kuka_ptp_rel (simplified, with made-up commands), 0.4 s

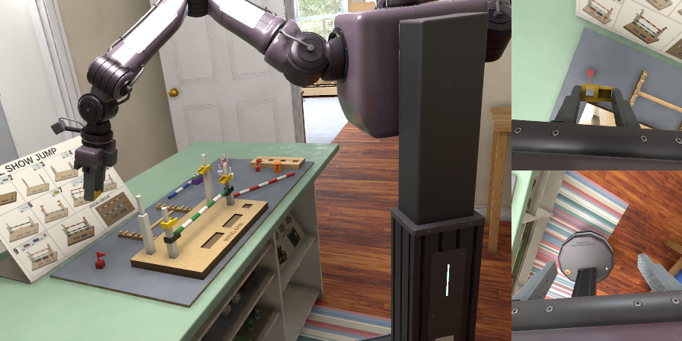R joints 122 36 -106 113 -84 25 165, 420 -136 1099, 0 0 -100, 0 -100 0, 110. L joints 150 44 85 93 40 19 7, 78 755 1030, 8 29 -95, 96 -27 0, 40. Torso joints 765. Base. Camera -910 471 1379, 93 -10 -34, -15 -98 -11

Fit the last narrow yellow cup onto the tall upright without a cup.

R: PTP_REL {A1 -0.03, A2 -0.15, A3 0.01, A4 -0.09, A5 0.01, A6 0.00, A7 0.06}
L: PTP_REL {A1 -1.29, A2 -12.03, A3 -9.70, A4 20.74, A5 10.96, A6 -3.12, A7 -20.95}
L: GRIP(30.3)
